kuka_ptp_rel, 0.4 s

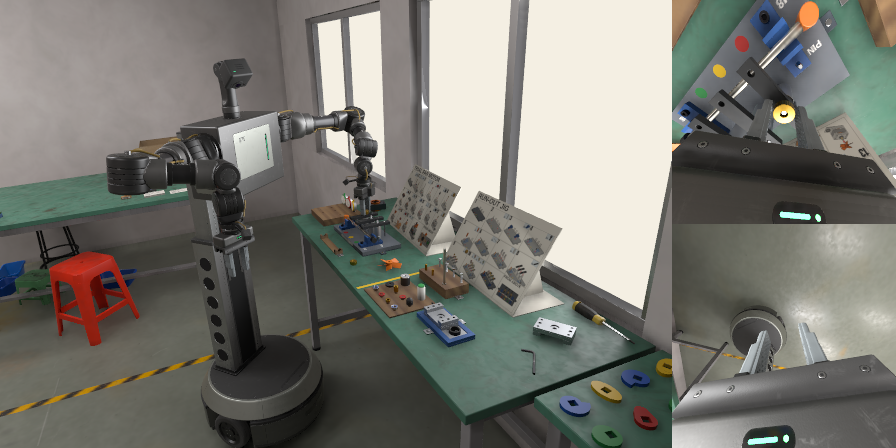R joints 114 71 -119 131 -80 2 -22, 364 -433 217, 0 0 -100, -17 -98 0, 41. L joints 88 65 -114 120 -68 -13 137, 380 416 104, 0 0 -100, 10 100 0, 33. Torso joints 811. Base. Camera 1220 -1357 810, -46 81 -36, 88 47 -7

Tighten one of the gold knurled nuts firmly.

R: PTP_REL {A1 -0.10, A2 -0.04, A3 -0.04, A4 -0.05, A5 0.09, A6 -0.09, A7 -0.02}
L: PTP_REL {A1 0.38, A2 -0.17, A3 -0.80, A4 0.07, A5 0.38, A6 -0.33, A7 12.90}
L: GRIP(0.0)
